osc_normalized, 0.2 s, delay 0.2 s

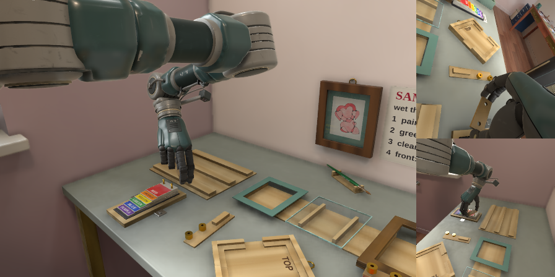R 417 -342 90, 1 2 -100, -100 -9 -1, 53, tips 15 12 125, 24 81 125, 6 80 125, -10 40 63, -22 39 57. Base. Camera -308 -279 449, 92 -17 -35, -19 -98 -4

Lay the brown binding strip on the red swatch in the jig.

[0.118, 0.079, -0.069, -0.006, -0.008, 0.226, 0.19, 0.000, 0.000, 0.000, 0.000, 0.000, 0.000, 0.000, 0.000, 0.000, 0.000, 0.000, 0.000, 0.000, 0.000, 0.000, 0.000, 0.000, 0.000]
